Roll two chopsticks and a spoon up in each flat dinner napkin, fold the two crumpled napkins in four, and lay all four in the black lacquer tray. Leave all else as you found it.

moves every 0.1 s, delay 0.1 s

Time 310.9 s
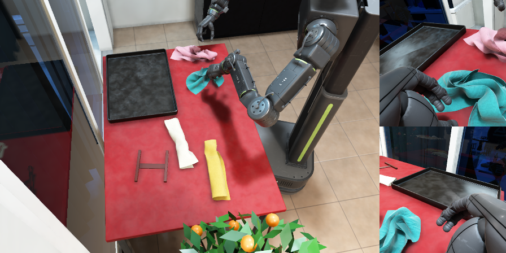C554 R517753578512582444406491468040t512513604i520565605m506565605r492534555l482533550e582668629 L528765523516594529596492474020t513477604i520445605m505445605r492466556l482467550e563719430

hold
hold
hold
hold
L502504501t500505500i500495500m500495500
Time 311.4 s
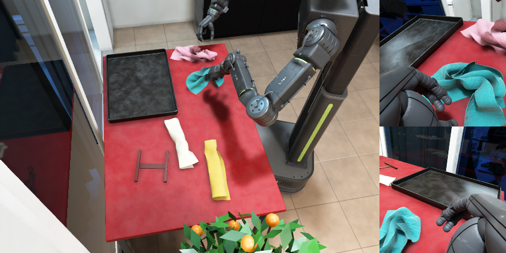C554 R517753578512582444406491468040t512513604i520565605m506565605r492534555l482533550e582668629 L529766522518595527596489474020t513477604i520445605m505445605r492466556l482467550e562718430

L503509503t500510500i500490500m500490500
L504516504t500510500i500490500m500490500
L505519506
L506522507
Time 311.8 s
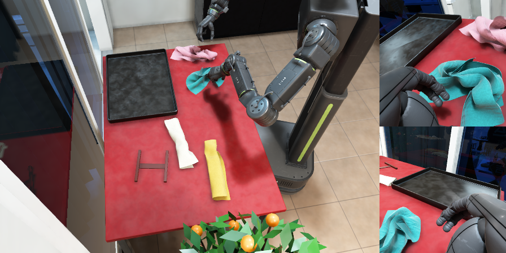C554 R517753578512582444406491468040t512513604i520565605m506565605r492534555l482533550e582668629 L530770523518595527596489474040t512487604i520434605m505434605r492466556l482467550e563721431

L506523507
L505522506
L505520505
L504517504
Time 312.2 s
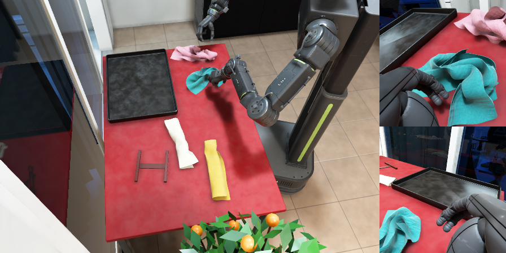C554 R517753578512582444406491468040t512513604i520565605m506565605r492534555l482533550e582668629 L531778526518595527596489474041t512488604i520434605m505434605r492466556l482467550e565725434

L504514504
L503511503
L503508502
L502505501
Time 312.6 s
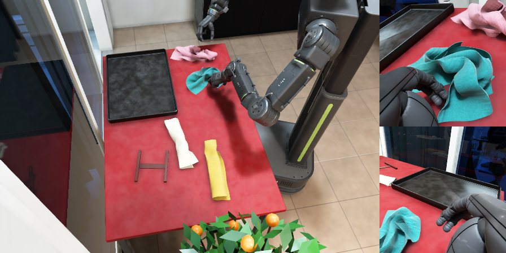C554 R517753578512582444406491468040t512513604i520565605m506565605r492534555l482533550e582668629 L532783527518595527596489474041t512488604i520434605m505434605r492466556l482467550e566727436

hold
hold
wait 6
L500500499499500501500t500505500i500495500m500495500
L499500500497499502500
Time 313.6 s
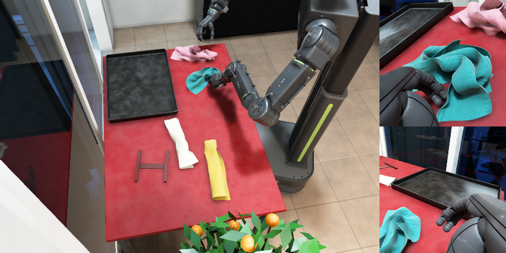C554 R517753578512582444406491468040t512513604i520565605m506565605r492534555l482533550e582668629 L533783527518595527596490474043t512489604i520432605m505433605r492466556l482467550e566727436

L498501500496499502500
L498501501496498502500m500498500
L498501500497498502500
L499501501497498502500
